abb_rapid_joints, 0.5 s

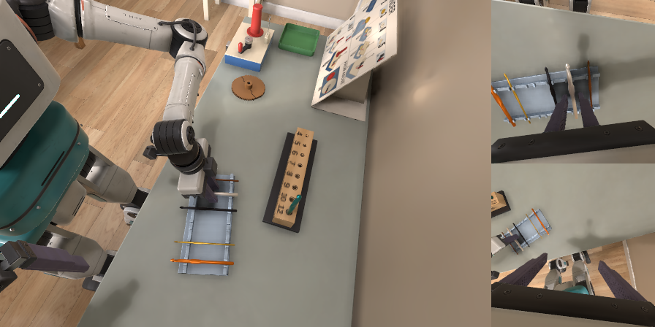R joints 118 67 -84 137 -60 97 -75, 280 -221 254, 4 9 -99, -52 -85 -10, 128. L joints 68 27 -81 110 -123 94 88, 444 84 32, 24 4 -97, -15 99 0, 27. Torso joints 344. Base. Camera 542 -174 678, -4 49 -87, 98 20 7
T_ROB_R: MoveAbsJ [118.0,67.0,-84.4,136.7,-59.8,96.9,-75.2], vmax, fine, tool0;
T_ROB_R: g_MoveTo 128.0;
T_ROB_L: MoveAbsJ [67.9,27.4,-81.4,110.0,-122.9,94.4,88.1], vmax, fine, tool0;
T_ROB_L: g_MoveTo 26.6;
Set_torso [344.3];
Set_base [0.0,0.0,0.0];

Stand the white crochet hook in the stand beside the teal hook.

T_ROB_L: MoveAbsJ [67.6,27.4,-81.7,109.8,-123.4,93.9,88.0], vmax, fine, tool0;
T_ROB_L: g_MoveTo 0.0;
Set_base [-0.1,0.0,0.0];
